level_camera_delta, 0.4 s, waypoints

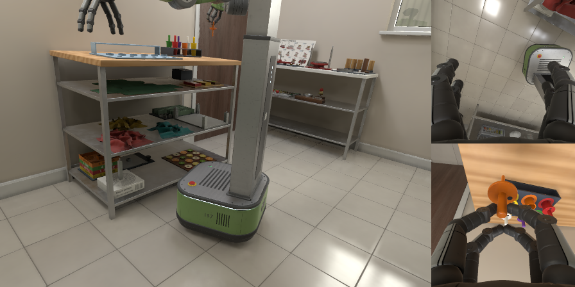R -39 -141 2062, -36 90 25, -57 0 -82, 10, tips 19 -14 147, 18 12 146, -18 7 144, -18 -6 144. L -388 -19 1004, 0 100 0, 36 0 93, 126, tips 18 74 147, 18 -74 147, -18 -74 147, -18 74 147. Base. Camera 962, 2 34 94, 100 -7 0

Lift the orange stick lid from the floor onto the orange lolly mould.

R501499499500500500490t500508496i500488495m500497498r500504498 L501500499500500500500 B543528538
